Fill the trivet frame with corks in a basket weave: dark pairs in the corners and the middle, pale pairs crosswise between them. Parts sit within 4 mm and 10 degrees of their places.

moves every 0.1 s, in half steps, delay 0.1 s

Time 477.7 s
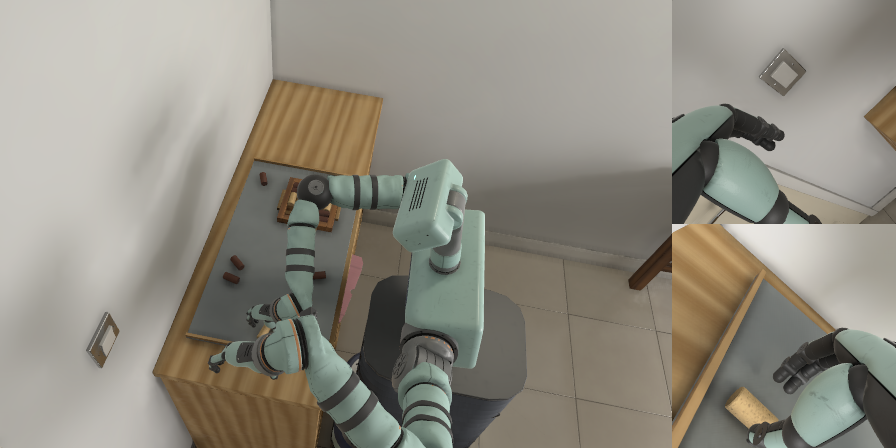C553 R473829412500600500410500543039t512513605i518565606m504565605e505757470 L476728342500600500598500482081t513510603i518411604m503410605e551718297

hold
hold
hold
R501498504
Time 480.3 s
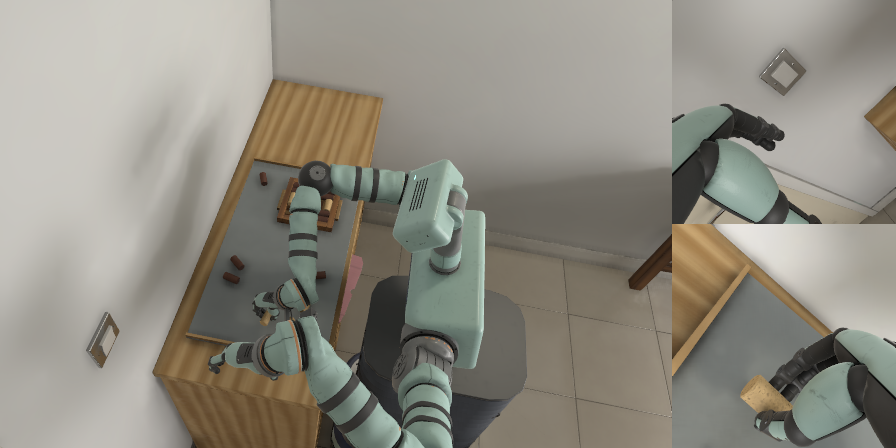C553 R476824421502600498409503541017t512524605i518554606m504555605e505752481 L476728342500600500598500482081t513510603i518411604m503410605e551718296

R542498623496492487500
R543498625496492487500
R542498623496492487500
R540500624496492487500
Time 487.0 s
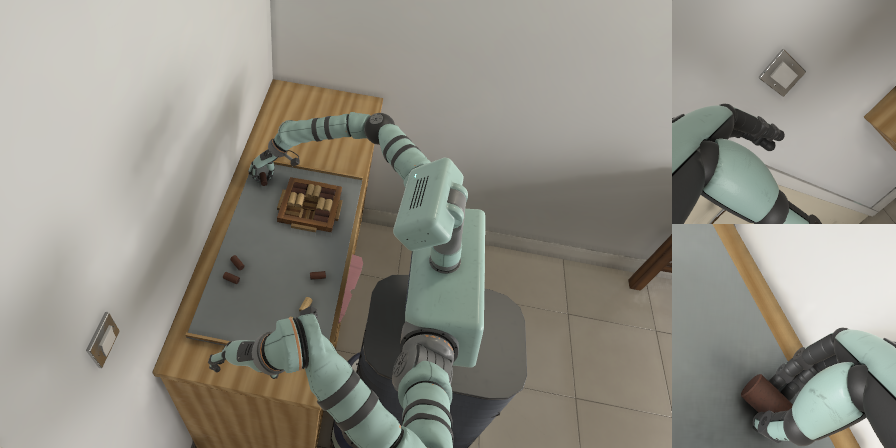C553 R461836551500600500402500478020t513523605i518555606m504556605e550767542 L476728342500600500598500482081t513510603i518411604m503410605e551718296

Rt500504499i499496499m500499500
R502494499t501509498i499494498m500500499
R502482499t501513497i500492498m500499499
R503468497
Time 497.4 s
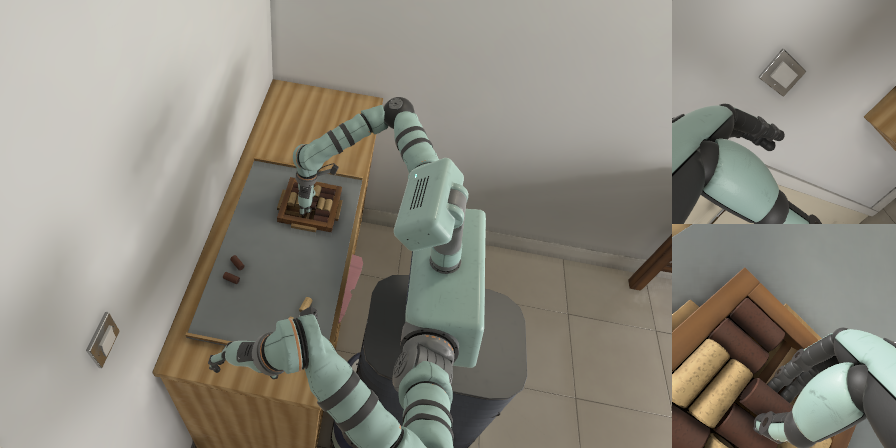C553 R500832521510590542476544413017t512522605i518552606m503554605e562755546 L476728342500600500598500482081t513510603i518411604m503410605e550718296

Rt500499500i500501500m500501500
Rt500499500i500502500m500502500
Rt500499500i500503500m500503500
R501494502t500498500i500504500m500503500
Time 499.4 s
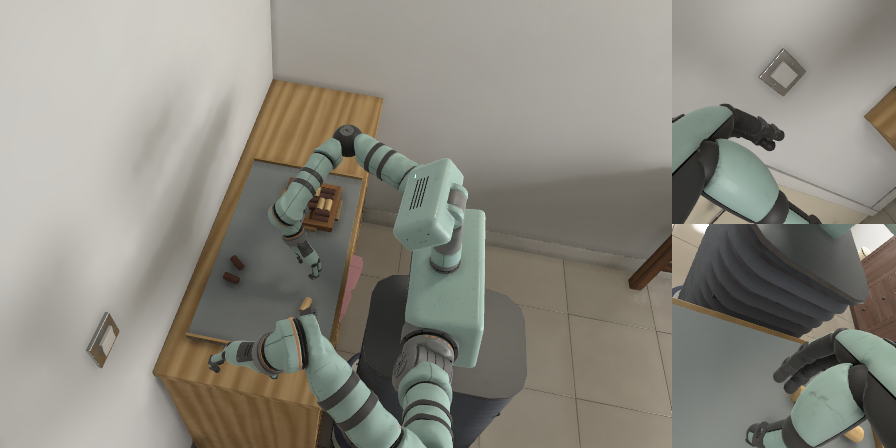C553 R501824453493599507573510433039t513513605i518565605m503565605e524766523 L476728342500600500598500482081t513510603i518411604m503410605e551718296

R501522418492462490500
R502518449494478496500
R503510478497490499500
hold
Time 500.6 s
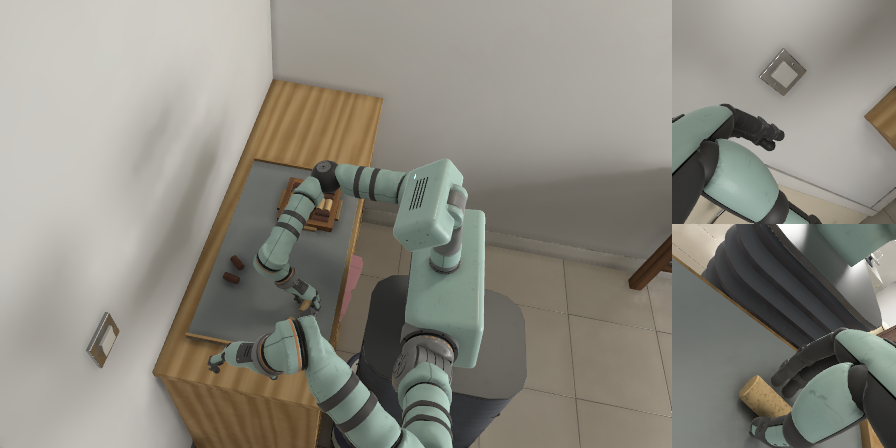C553 R501835434500600500591500458028t513519605i518560605m503560605e513777502 L476728342500600500598500482081t513510603i518411604m503410605e551718296

Rt500506500i500495500m500495500
Rt500505500i500495500m500495500
Rt500503499i500499500m500499500
R503494501t500507498i500497499m500499499
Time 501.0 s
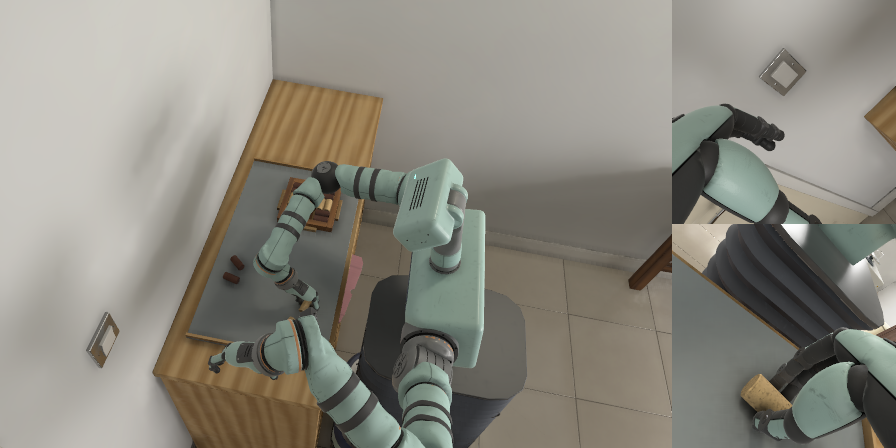C553 R501836433500600500591500458019t513523605i518555606m503555606e513777502 L476728342500600500598500482081t513510603i518411604m503410605e551718296

R503484501t500510496i500495498m500498498
R503470503t500510497
R502454506501504502500i499494499m500496499
R502446514501512502500
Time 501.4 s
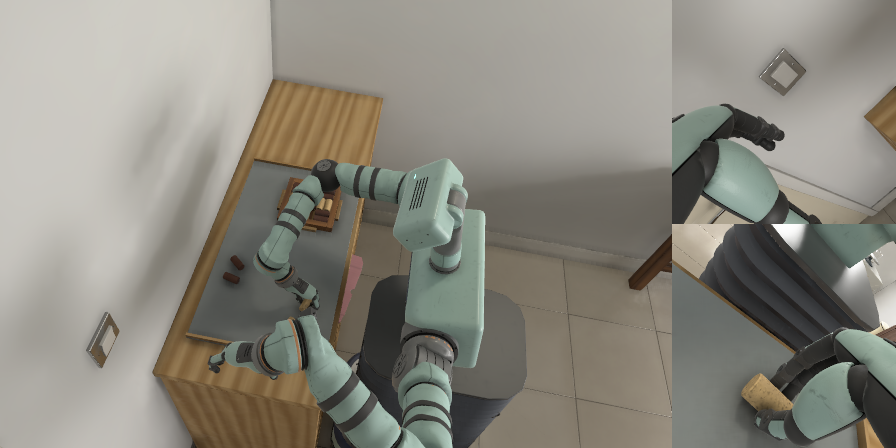C553 R501832434500600500591500458017t513525604i518555605m503555605e513775503 L476728342500600500598500482081t513510603i518411604m503410605e551718296

R502456533501530504500t501509498i500493498
R503472549504550505500
R505486561506564506500e553476580
R503494568506570506500e562474581
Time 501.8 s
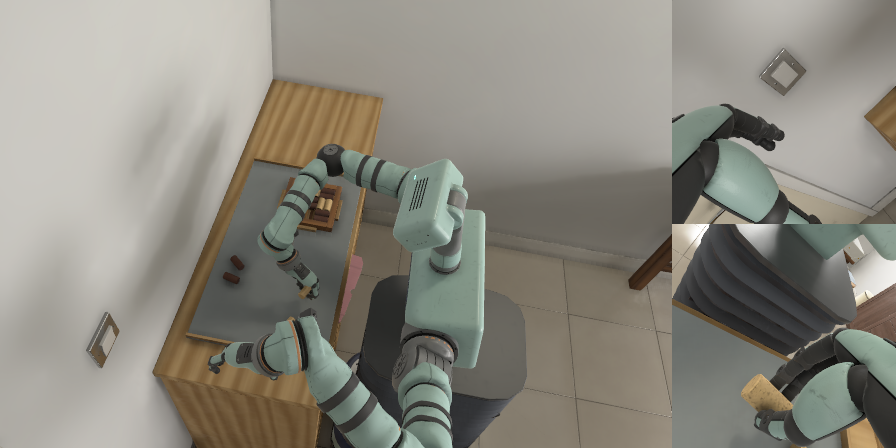C553 R501823440497600502579504438017t513524605i518554605m503555605e517769514 L476728342500600500598500482081t513510603i518411604m503410605e551718296

R502498571508572506500
R503498568509572503500
R503498568509572503500
R501498569511572501500
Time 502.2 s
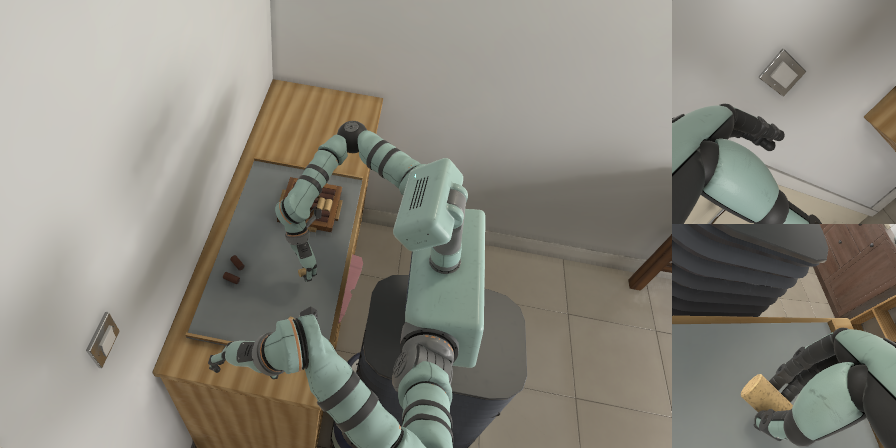C553 R500823456496599511534511407017t513524605i518554605m503554605e532763531 L476728342500600500598500482081t513510603i518411604m503410605e551718296

R501498569510572499500
R501498569512572498500
R499498570512572498500
R499498570511572496500
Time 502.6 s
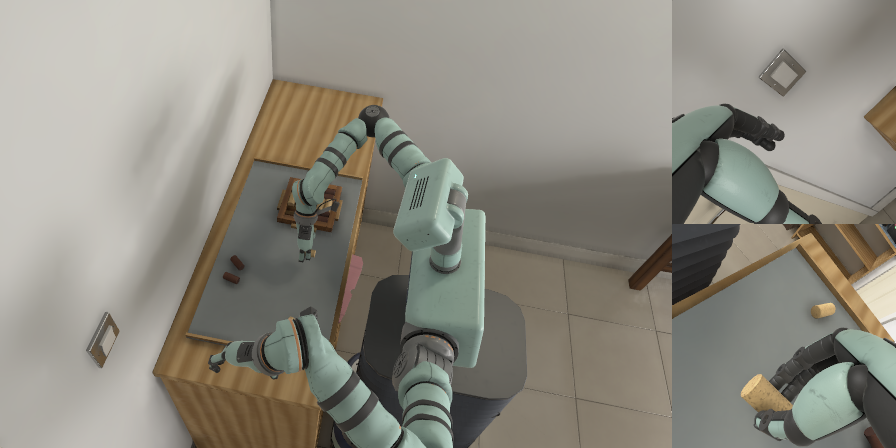C553 R500823471504598519479520404017t513524605i518554605m503554605e546757540 L476728342500600500598500482081t513510603i518411604m503410605e550718296

R499498570509572495500
R499498570508574493500
R499498570508574491500
R500496571508572491500
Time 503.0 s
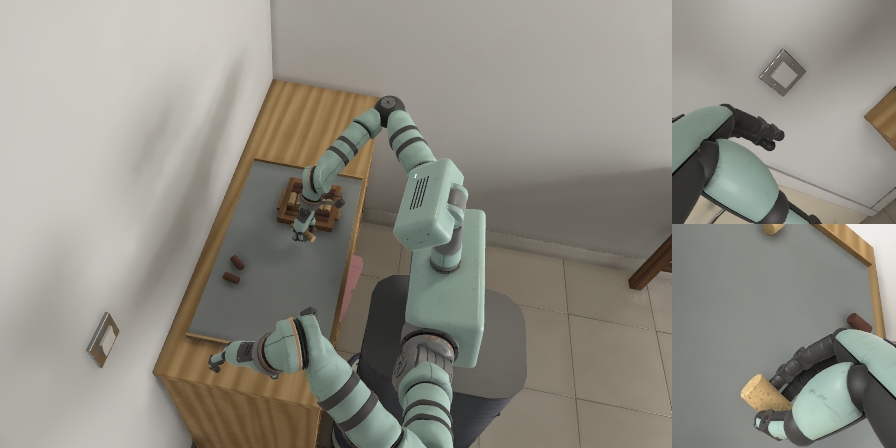C553 R500823487520596519432528432017t513524605i518554605m503554605e556751544 L476728342500600500598500482081t513510603i518411604m503410605e550718296

R500498571506572492500
R500500571503572491500
R500506571503570489500
R500512565503564491500
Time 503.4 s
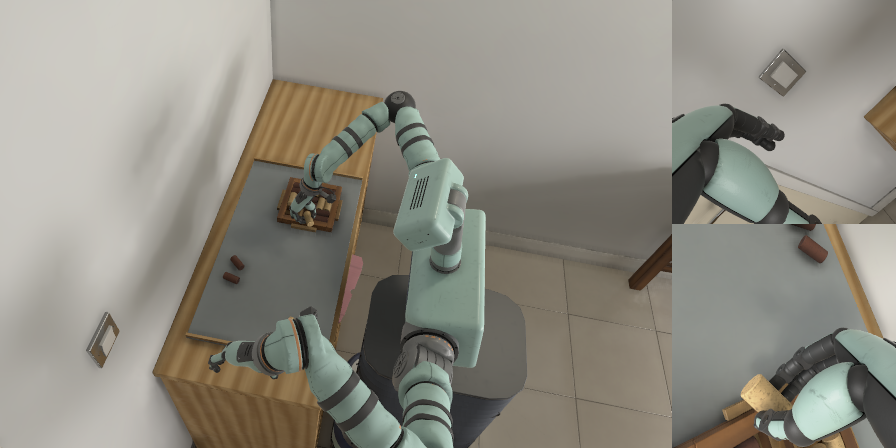C553 R500823503535594507409535479017t513524605i518554605m503554605e562748546 L476728342500600500598500482081t513510603i518411604m503410605e550718296

R501514548502548493500
R503512528501530496500
R502506514500514500500
R503498501500504500500
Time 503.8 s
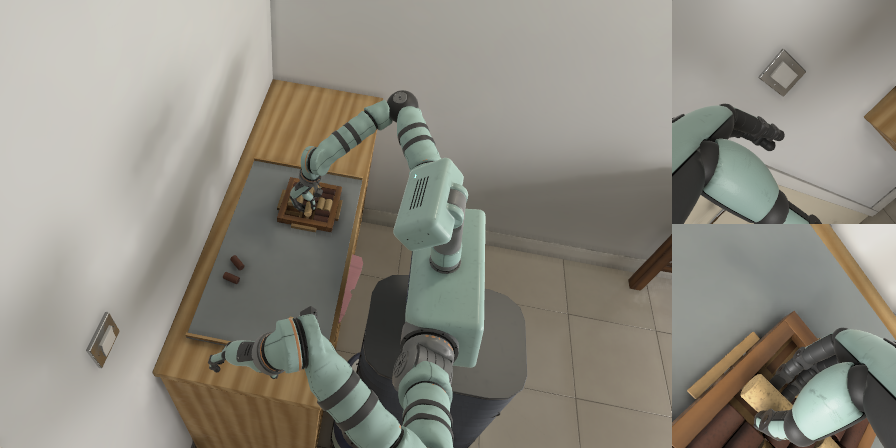C553 R499827514540591493410541515017t513524605i518554605m503554605e564749546 L476728342500600500598500482081t513510603i518411604m503410605e550718296

R501496497
hold
R502498499
R506506500
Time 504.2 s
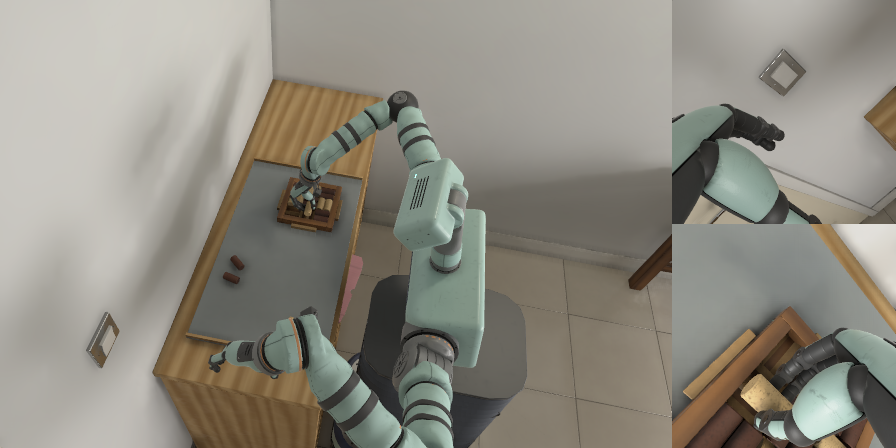C553 R499827514540591493410541516017t513524605i518554605m503554605e564749546 L476728342500600500598500482081t513510603i518411604m503410605e551718296

R508514499502502499500
R508516499
R506516498e489502499
R505512496
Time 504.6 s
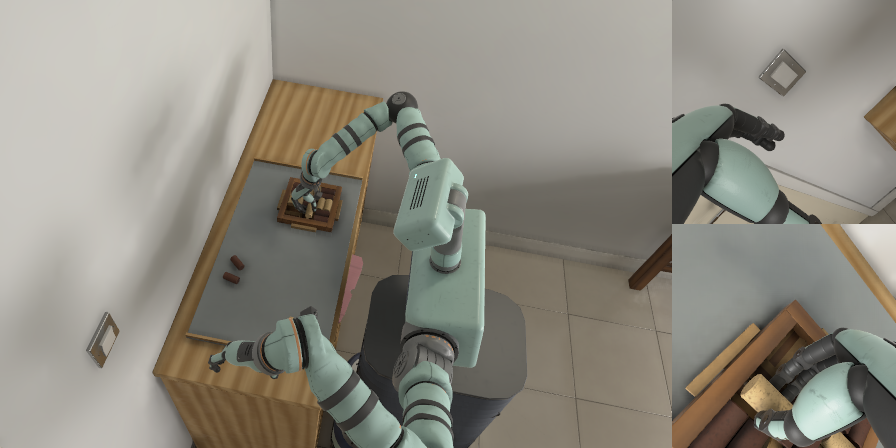C553 R500830514541591493411541517017t513524605i518554605m503554605e564750546 L476728342500600500598500482081t513510603i518411604m503410605e551718296

R504506499t502510498i499495499m501496499
hold
R502498499
hold
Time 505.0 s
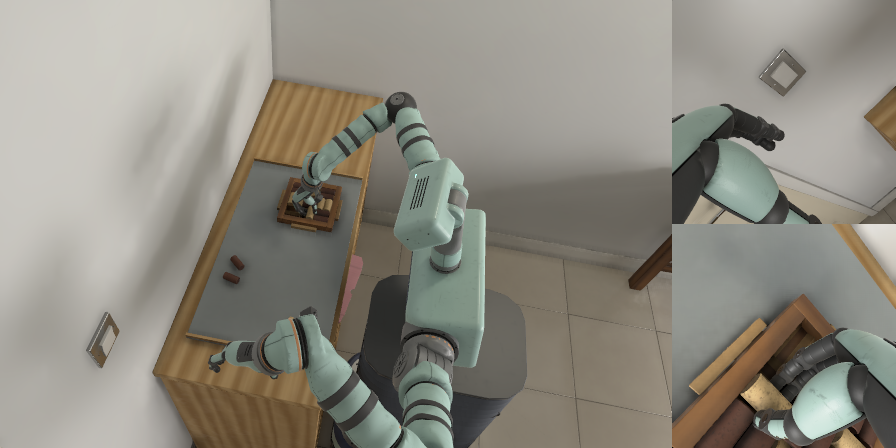C553 R501832514541591493411541517017t514525605i518554606m504554606e563750546 L476728342500600500598500482081t513510603i518411604m503410605e550718296

hold
hold
R502498499t500507498i500495498m500497498
R502500499t500502500i500498500m500499500
Rt500499500i500501500m500501500
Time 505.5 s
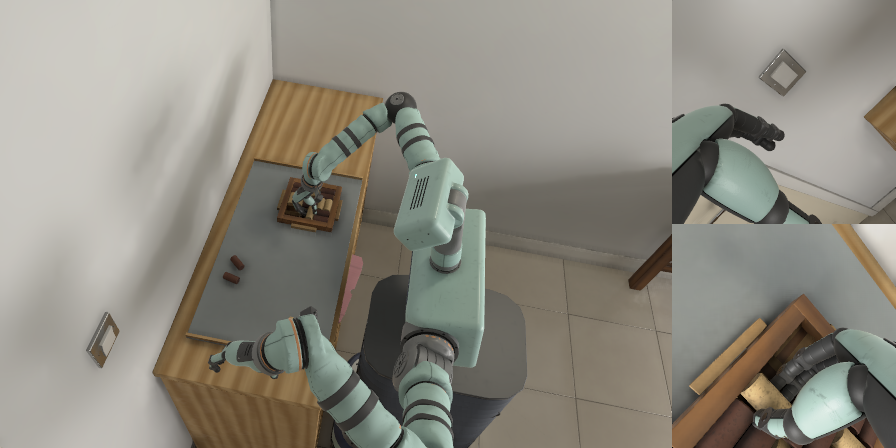C553 R501832514541591493411541517017t514525605i518555606m504554606e563750546 L476728342500600500598500482081t513510603i518411604m503410605e551718296

Rt500499500i500502500m500502500
R502498499t500499500i500503500m500503500
R502494499t500498499i500503500m500503500
R502486499t500495499i500506500m500507500
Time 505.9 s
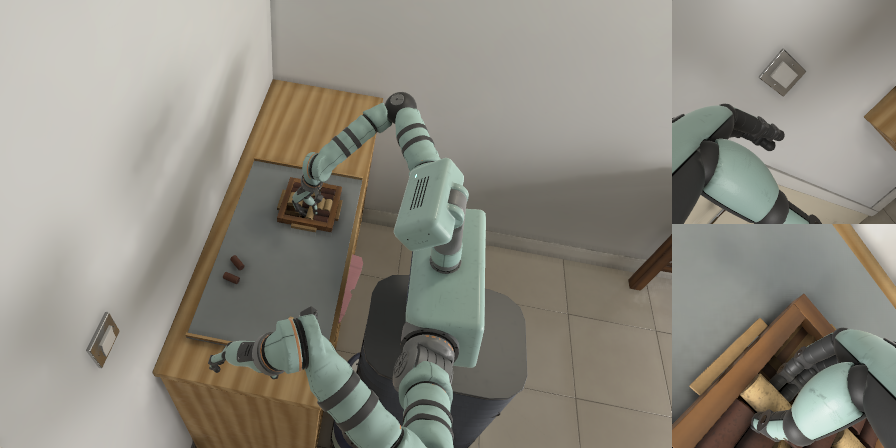C553 R501832514541591493411541517021t514522605i518556605m504555605e563750546 L476728342500600500598500482081t513510603i518411604m503410605e550718296

R501476497t500491500i500509500m500510500
R500464494501494502500t499493500i500507500m500507500
R499458484501486502500i500503500
R497466457499468504500
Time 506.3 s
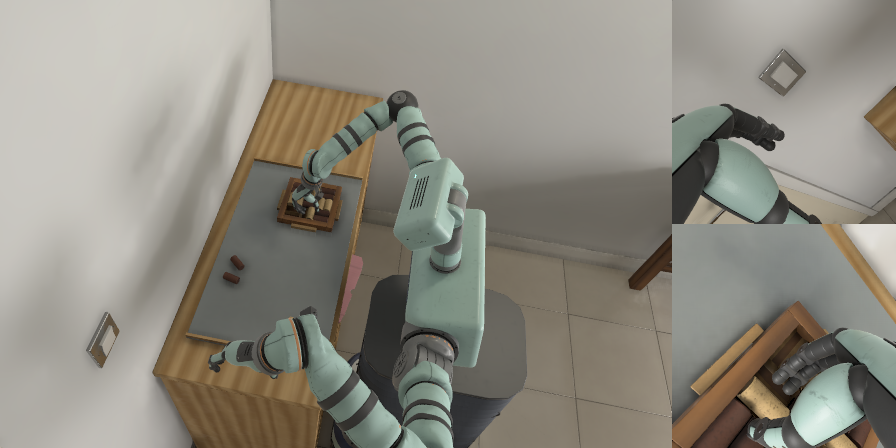C553 R501828513540591494410541516037t514515605i518565606m504565605e564748546 L476728342500600500598500482081t513510603i518411604m503410605e551718296

R493478433501448508500
R489488415499434511500
R489494407497426511500
R492498404495424510500
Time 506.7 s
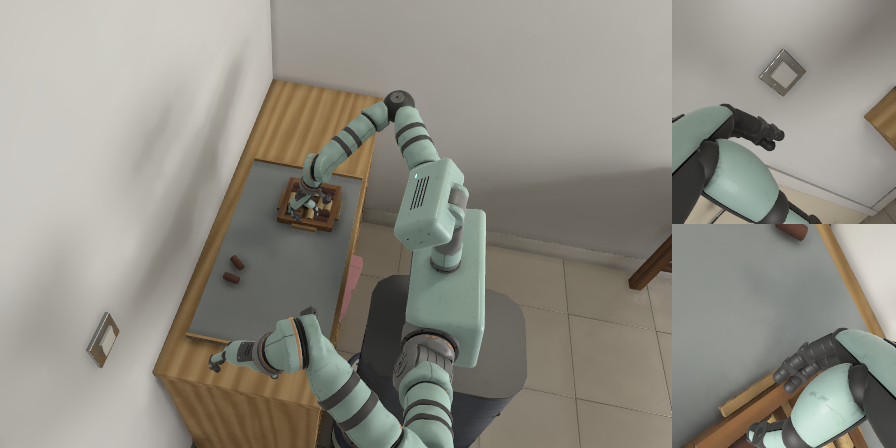C553 R499823500535593508408536482038t513514605i518565606m504565605e560748545 L476728342500600500598500482081t513510603i518411604m503410605e551718296

R493498406493424511500
R491498406490424509500
R491498406490426508500
R491498408490424508500e438524470
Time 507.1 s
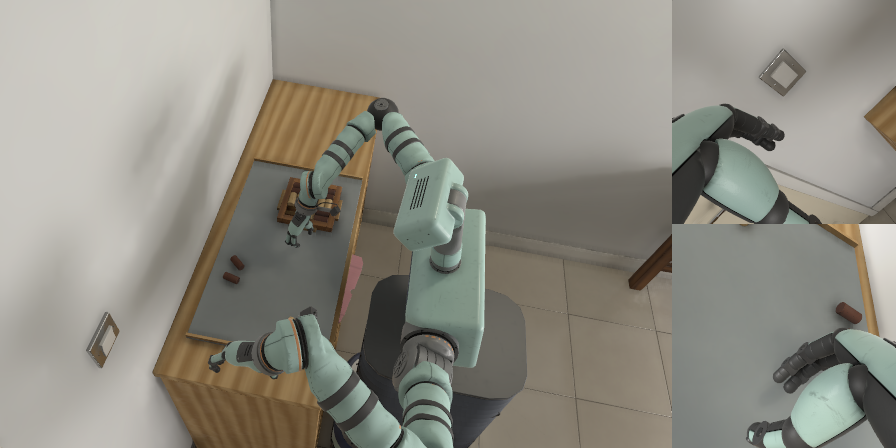C553 R497823479519596520432527432038t513514605i518565606m504565605e549754541 L476728342500600500598500482081t513510603i518411604m503410605e551718296

R491496408487424506500
R489496409487424504500
R490498411488424502500
R490498411487424500500
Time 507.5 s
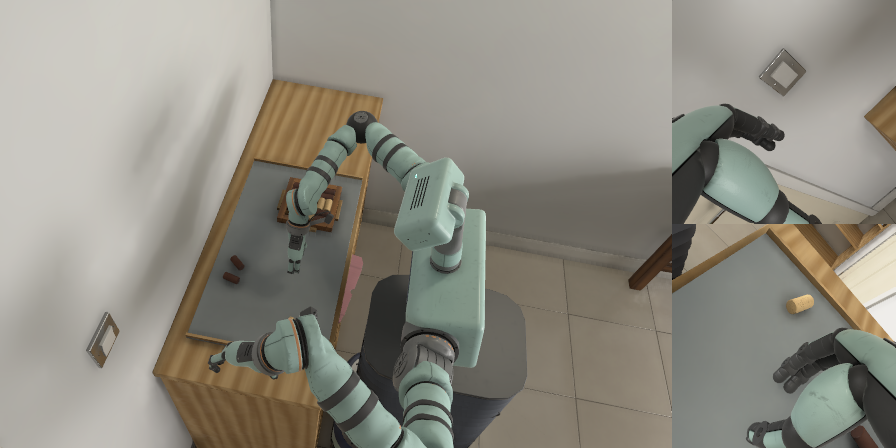C553 R494823458503598518482518403038t513514605i518565606m504565605e534760533 L476728342500600500598500482081t513510603i518411604m503410605e551717296

R489498409487424500500
R488498409487424498500
R488500411488424495500
R489510413488426495500
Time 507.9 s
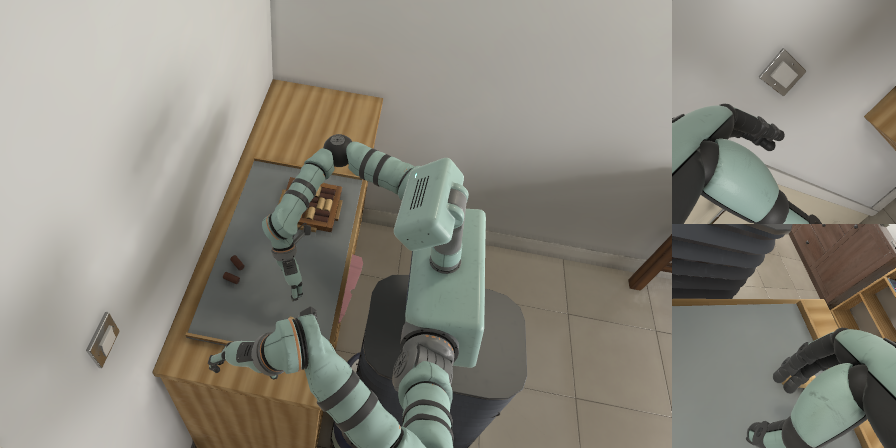C553 R491823438497600508540509409038t513514605i518565606m504565605e519768515 L476728342500600500598500482081t513510603i518411604m503410605e551717296

R491520419490434495500
R494522441495450497500
R497518465497470499500
R501508485498486501500
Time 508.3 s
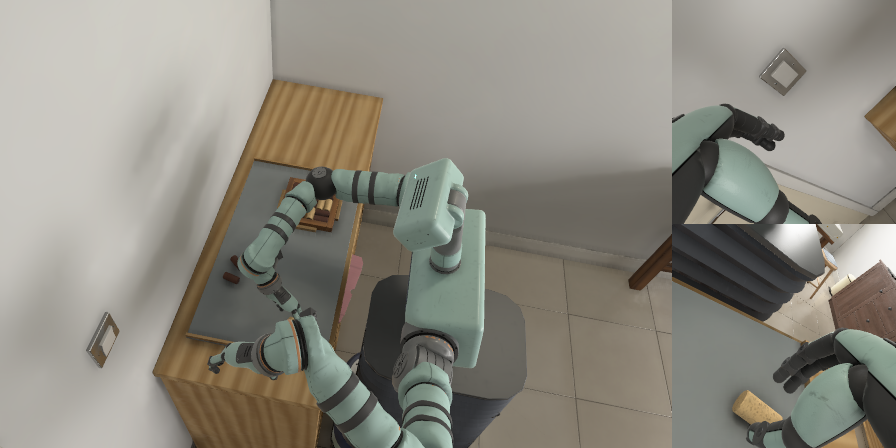C553 R489827420500600501579500439038t513514605i518565606m504565605e509775492 L476729342500600500598500482081t513510603i518411604m503410605e551718296

hold
hold
R501498502
hold
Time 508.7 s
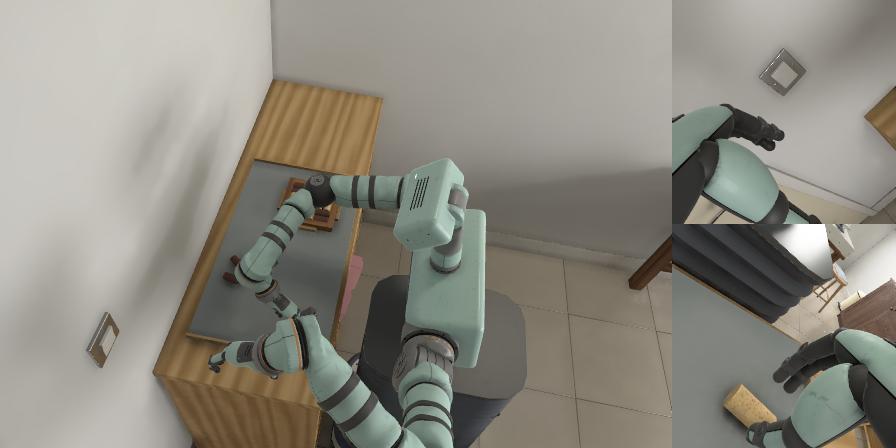C553 R489829418500600500583500444038t513514605i518565606m504565605e508776488 L476728342500600500598500482081t513510603i518411604m503410605e551717296

R503500501t500504500i500497500m500497500
R503514503500500500500t500506500i500494500m500495500
R503528503m500495500
R503526503t500505500i500494500m500495500
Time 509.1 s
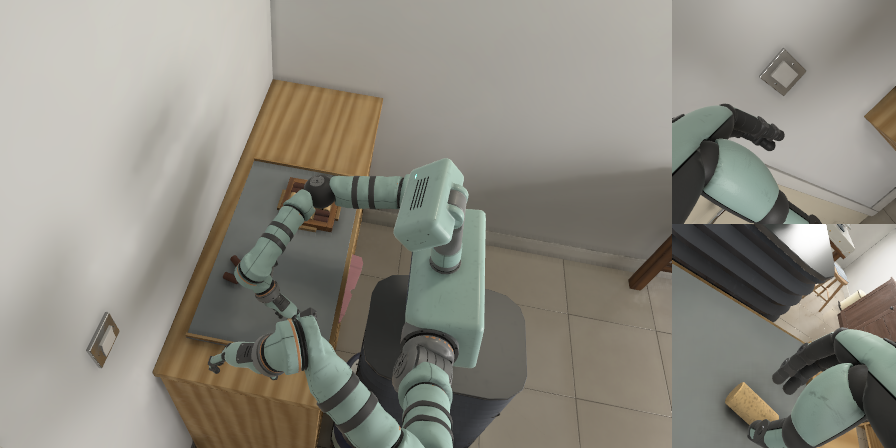C553 R489831418500600500583500444033t513517605i518562606m504563605e509777488 L476728342500600500598500482081t513510603i518411604m503410605e551717296

R503518503t500504500i500494500m500495500
R503508501t500504500i500494500m500495500
Rt500504500i500494500m500495500
Rt499504500i500494500m500495500
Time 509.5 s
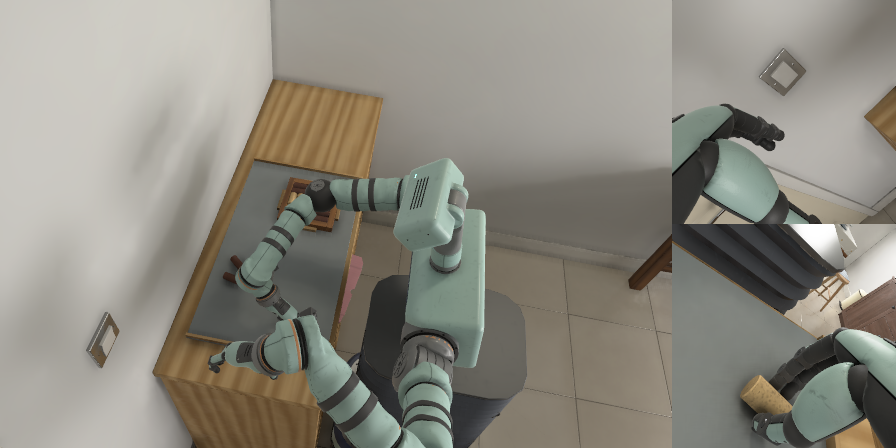C553 R489835418500600500583500444021t513522605i518555606m504557605e509780487 L476728342500600500598500482081t513510603i518411604m503410605e551717296

Rt499499500i500499500m500495500
R503498501t500504499i500496499m500499500
R503496501t501509498i500494498m500499499
R503484501t501512497i500493498
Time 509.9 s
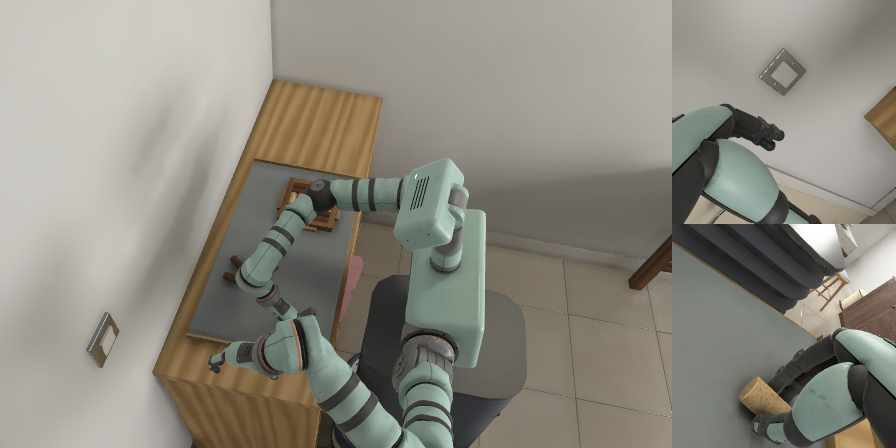C553 R489835418500600500583500444019t513521605i518553606m504553606e509780487 L476728342500600500598500482081t513510603i518411604m503410605e551717296

R503470503m500498499
R502454508500504500500i499493498m500497499
R504444518501514502500m500496499
R505456542503534503500e513466565
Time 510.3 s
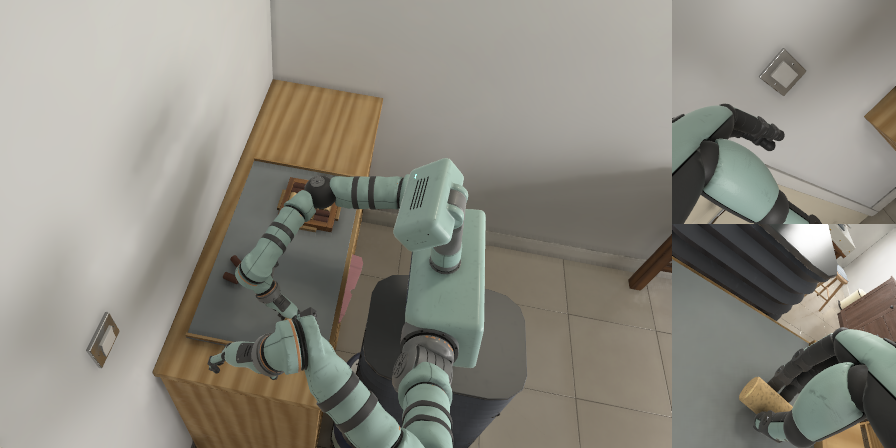C553 R489830418500600500582500443017t513523605i518552606m504554606e509776489 L476728342500600500598500482081t513510603i518411604m503410605e551717296

R507472567506552504500
R508486584508564506500
R509494592510572505500
R511498591509576503500
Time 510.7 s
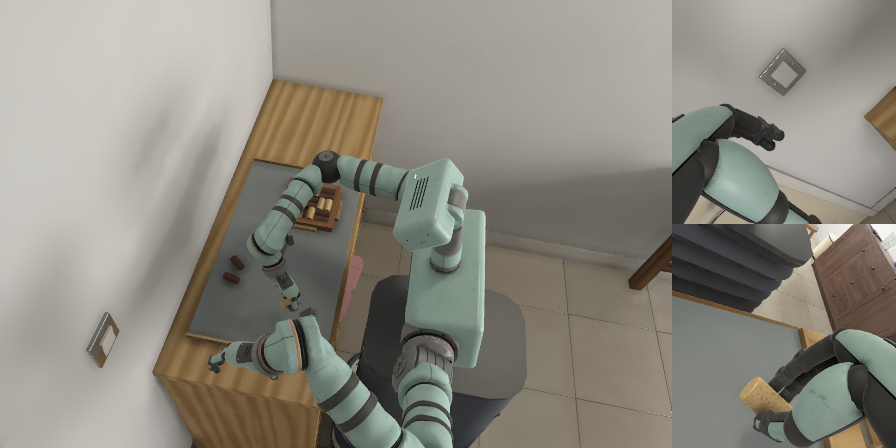C553 R490823432496600505555506417017t513523605i518552606m504553606e515770508 L476728342500600500598500482081t513510603i518411604m503410605e551718296

R509498592511576503500
R509498592513574500500
R507498592512576498500
R507498592511576496500
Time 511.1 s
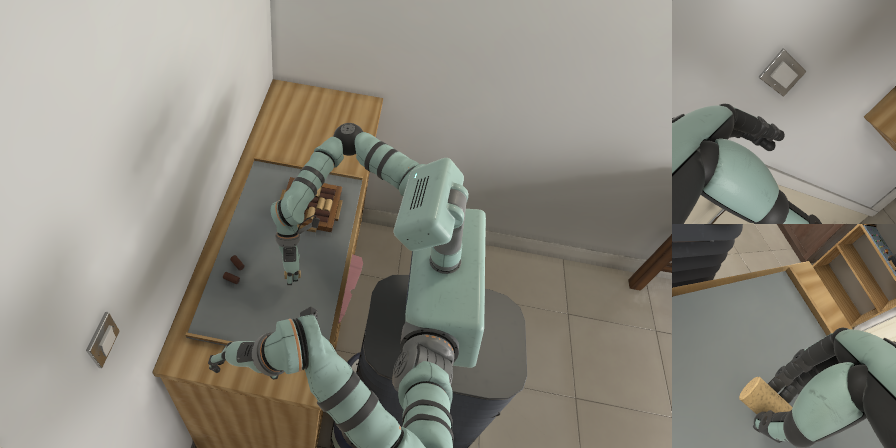C553 R491823453500599515500515401017t513523605i518552606m504553606e529763528 L476728342500600500598500482081t513510603i518411604m503410605e551718296

R507498594511576494500
R505498595511576494500
R505498593510574492500
R505496593510576491500
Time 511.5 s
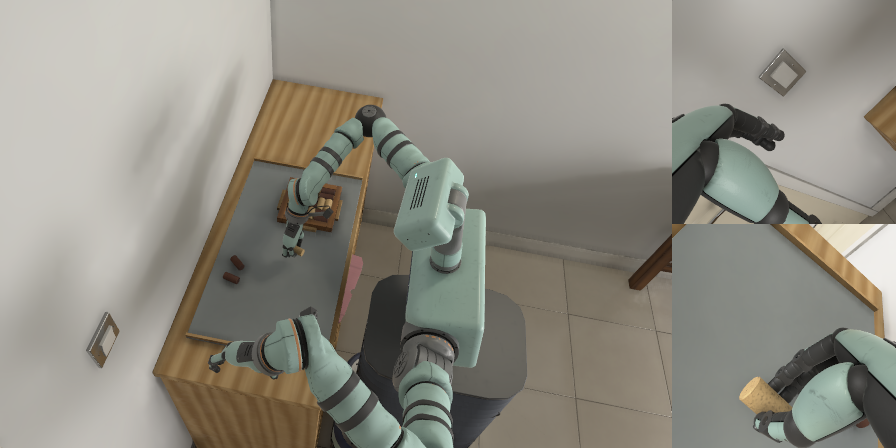C553 R492823474513597519445523420017t513523605i518552606m504553606e543755539 L476728342500600500598500482081t513510603i518411604m503410605e551718296

R505498595510576491500
R505498595507576489500
R507500594505576488500
R507506592503572489500
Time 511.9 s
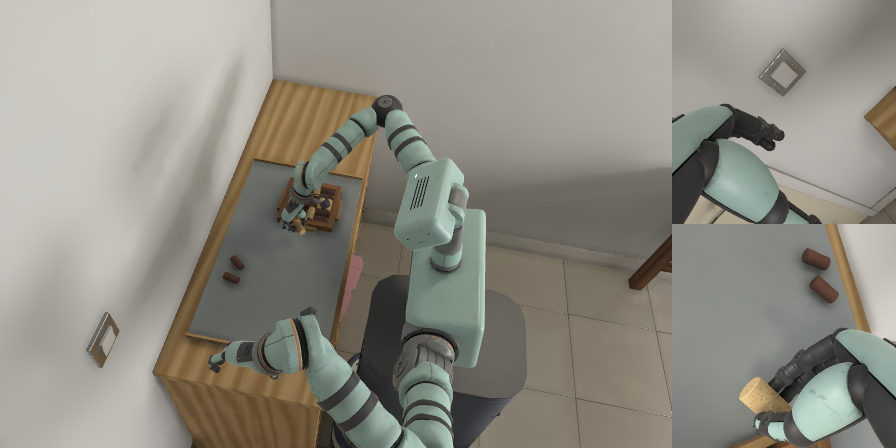C553 R493823495530595512412533465017t513523605i518552606m504553606e554750543 L476728342500600500598500482081t513510603i518411604m503410605e551718296

R507514586503566489500e516488505
R504514564502550493500e506492500
R502510539501532496500t502510498e504502501
R504506518501516497500
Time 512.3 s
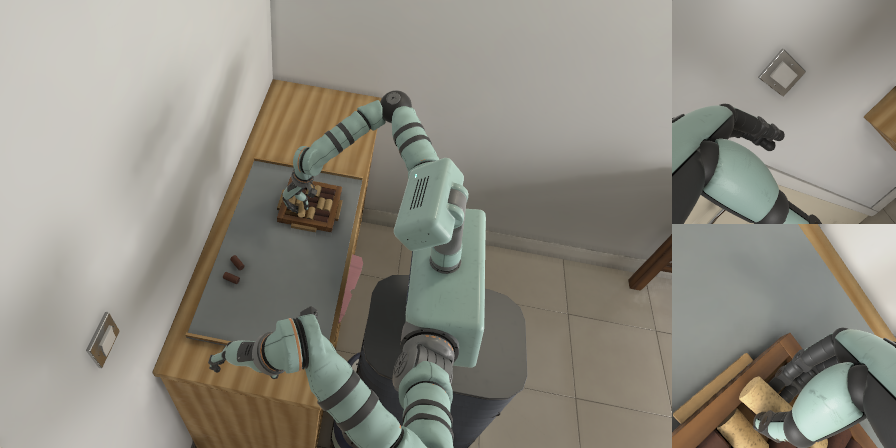C553 R494826513539592495409540510017t513523605i518552606m504553606e559748544 L476728342500600500598500482081t513510603i518411604m503410605e550718296

hold
hold
hold
R502496499
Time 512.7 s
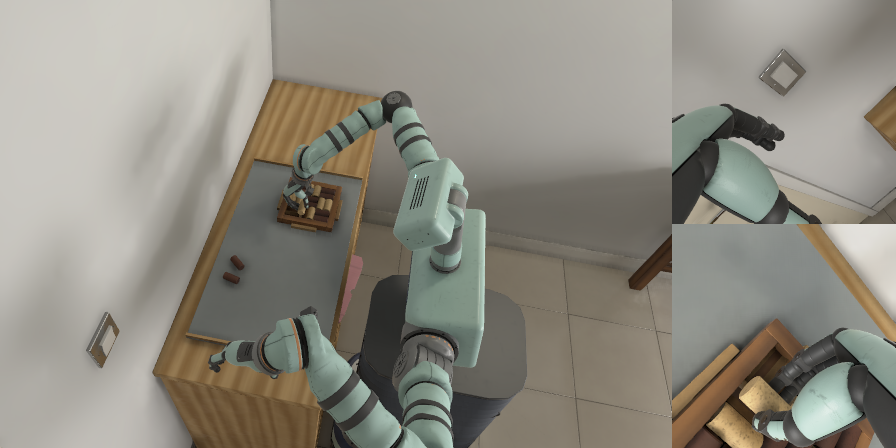C553 R494827515540591493410541517017t514523605i518552606m504553606e559748545 L476728342500600500598500482081t513510603i518411604m503410605e551718296

R502502499499500498500
R504510501499500496500
R504516501498500494500
R504518499
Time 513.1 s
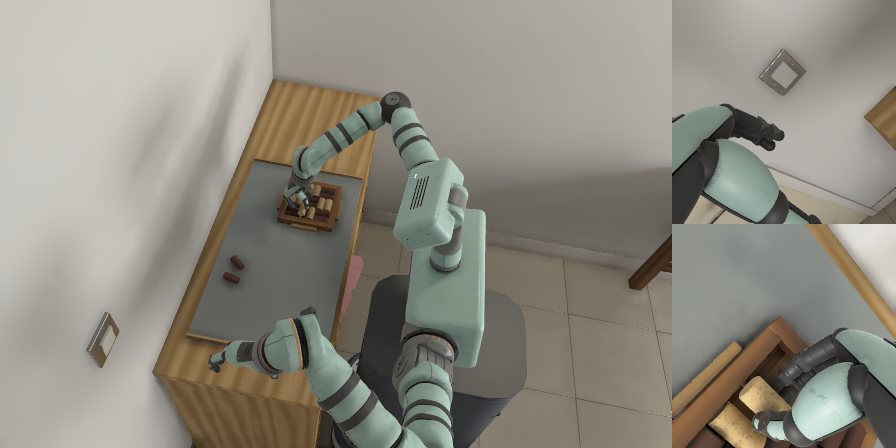C553 R494829515542590492411543517017t514523605i518552606m504553606e559749545 L476728342500600500598500482081t513510603i518411604m503410605e550718296

R504516499
R504510499
R504504499
hold
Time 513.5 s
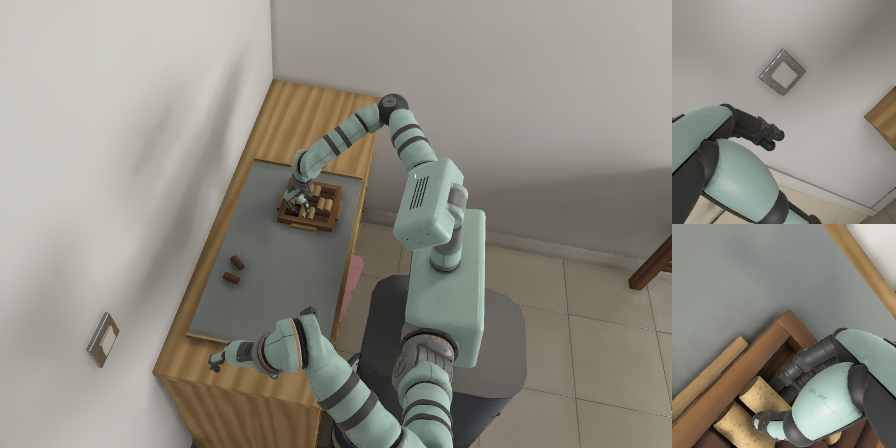C553 R495832515543590492412544516017t514523605i518552606m504553606e557751544 L476728342500600500598500482081t513510603i518411604m503410605e551718296

hold
R502498499
Rt500505499i500496499m500499499
R502500499t500501500i500501500m500499500
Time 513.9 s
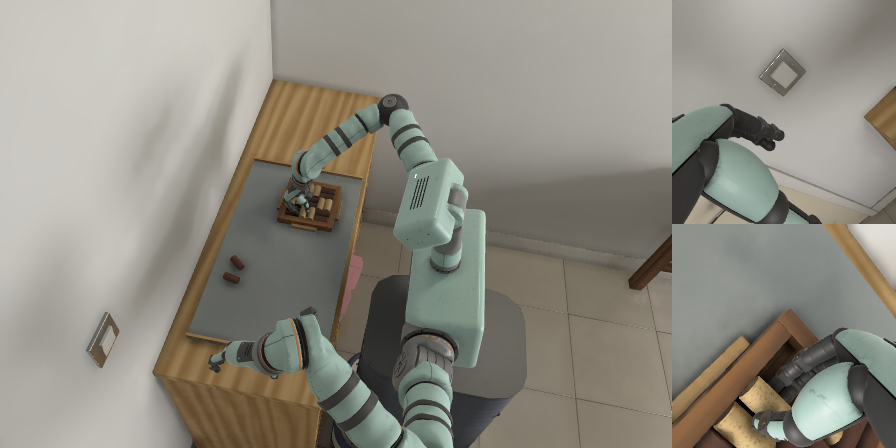C553 R495832515543590492412544516017t513523605i518552606m504553606e557751544 L476728342500600500598500482081t513510603i518411604m503410605e550718296

Rt500499500m500501500
Rt500499500i500502500m500502500
Rt500498500i500503500m500503500
R503496501t500497500i500504500m500503500
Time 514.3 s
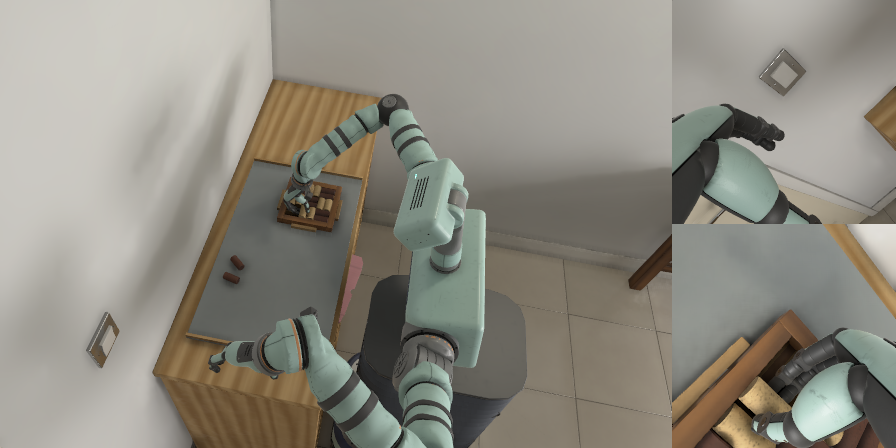C553 R494833515543590492412544516020t513521605i518553606m504555606e557751544 L476728342500600500598500482081t513510603i518411604m503410605e550718296

R503490501t500491500i500512500m500508500
R502482499t500489499i500515499m500509500
R498470494501498502500t500495500i500513499
R494460487501494502500t500499500i500503500
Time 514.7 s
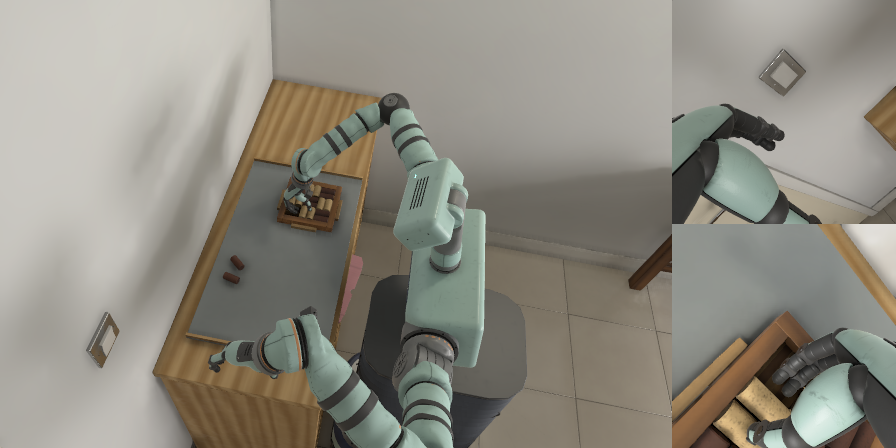C553 R494830515543590492411544516039t513513605i518566605m504563606e558750544 L476728342500600500598500482081t513510603i518411604m503410605e550718296

R477462469502480506500i500498500
R453470440502462512500
R434482414499448517500i500498500
R424492401497440522500
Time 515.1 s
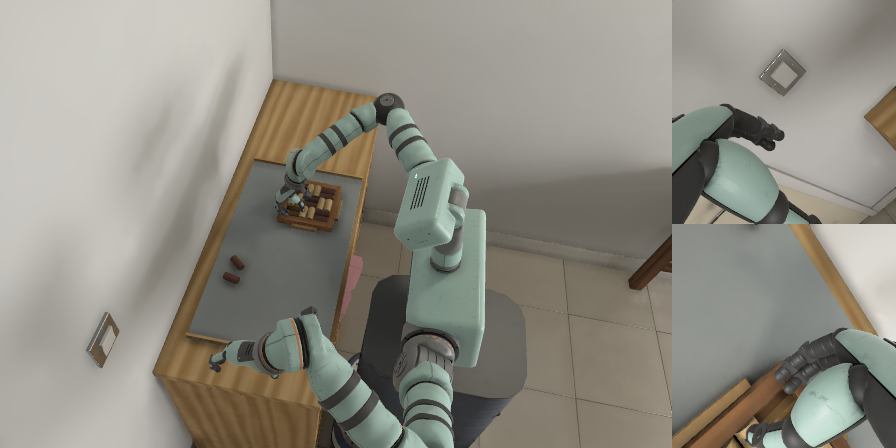C553 R487823505537593502407537497040t513513605i518566605m504565606e554749543 L476728342500600500598500482081t513510603i518411604m503410605e551718296

R420496396495436523500
R420496396492434521500e426534461
R420498396488432523500e426538453
R419500398486432521500
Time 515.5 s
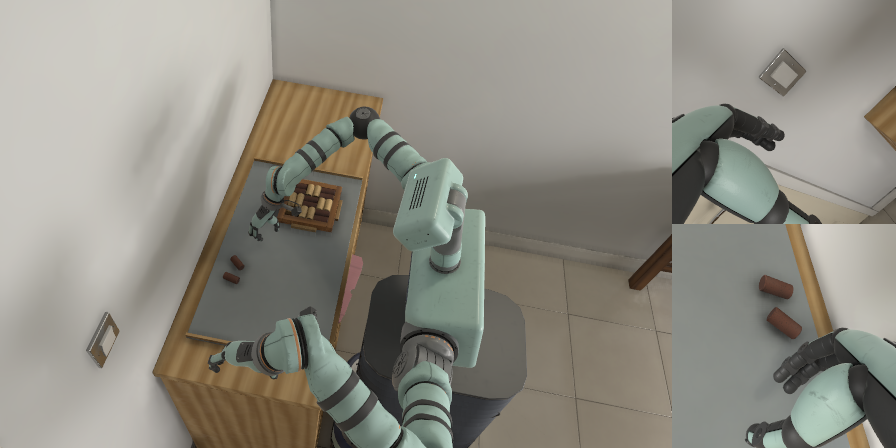C553 R468823482519598511416522450039t513513605i518565605m504565606e537756535 L476728342500600500598500482081t513510603i518411604m503410605e550718296

R419506400485436518500
R422518403482438516500
R436524420483448514500
R457522447489464510500
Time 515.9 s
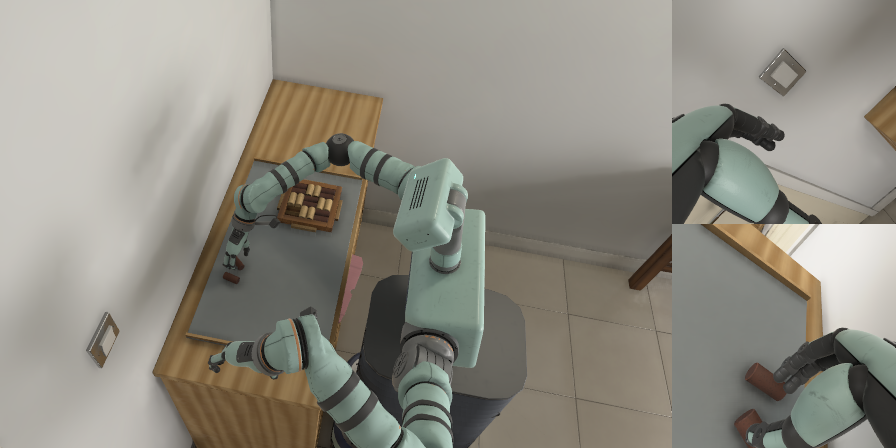C553 R451826460503600504448505415039t513513605i518565605m504565606e522768520 L476728342500600500598500482081t513510603i518411604m503410605e551718296

R478514471494480506500
R492506490
hold
R503498503
